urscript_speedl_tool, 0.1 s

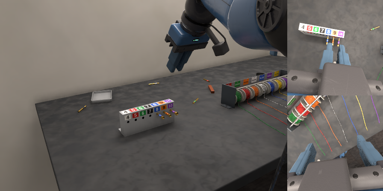R 469 148 764, 0 100 0, 100 0 2, 94. L 78 143 621, -27 82 50, 88 0 48, 14. Base. Camera 350, -2 34 94, 100 5 0

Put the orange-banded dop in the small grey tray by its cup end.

speedl(in_tool([0.001, 0.000, 0.100, 0.00, 0.00, 0.00]), a=5) # right
rq_move(0) # right
speedl(in_tool([-0.057, 0.000, 0.081, 0.00, 0.00, 0.00]), a=5) # left
rq_move(217) # left
set_base([0.000, 0.000, 0.00])
